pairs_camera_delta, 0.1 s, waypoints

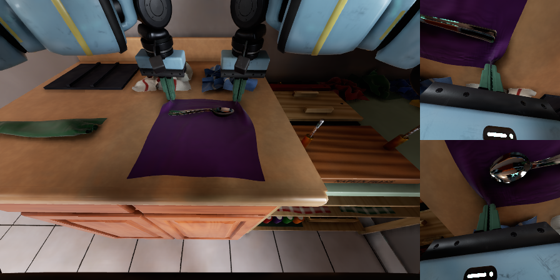R 83 -134 430, 0 59 81, -100 -2 1, 2. L -122 -140 436, -2 59 81, -100 -4 1, 2. Base. Head 0 49. Camera 1158, 0 -66 -75

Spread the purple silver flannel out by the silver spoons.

R: position x=+1 y=+3 z=-30 rotation rx=+14.4 ry=+0.1 rz=-0.1 grip=+3 | L: position x=+0 y=+3 z=-29 rotation rx=+14.6 ry=+0.3 rz=-0.3 grip=+2 | base forward=+0 left=+0 turn_left=+0.0 | head pan=+0.1 tilt=+0.0
